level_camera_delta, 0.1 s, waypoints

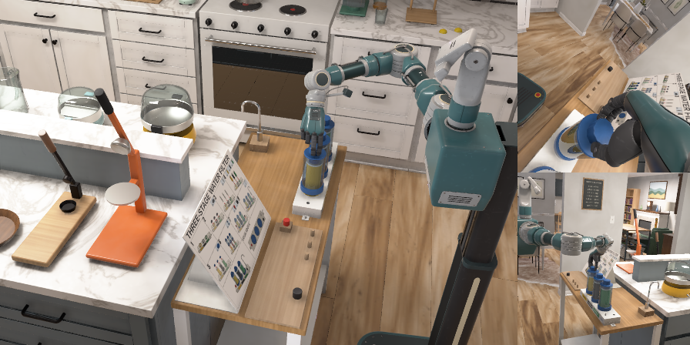R 209 1102 1600, 0 100 1, -12 1 -99, 34, tips 14 22 124, 24 70 125, 6 71 126, -10 43 56, -22 42 51. Base. Camera 2185, 1 60 80, 100 -2 0

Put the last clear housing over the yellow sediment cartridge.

R500500500500591501486t504522495i499488497m500488496r500500500l500500500 B500500500
